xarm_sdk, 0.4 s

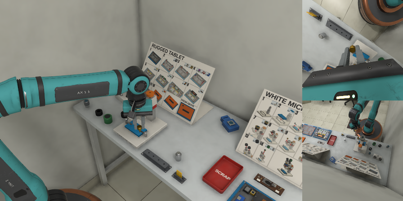R 482 -90 175, 0 0 -100, -79 61 0, 19. Base. Camera 28 -745 934, 49 61 -62, 77 -64 -3
arm.set_servo_cartesian([481.5, -89.6, 175.0, -179.8, 0.0, -127.6])
arm.set_gripper_position(146)
base.move(0.0, 0.0, 0.0)

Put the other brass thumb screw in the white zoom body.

arm.set_servo_cartesian([477.3, -48.9, 190.4, -180.1, 0.3, -107.7])
arm.set_gripper_position(124)
base.move(0.0, 0.1, 0.0)
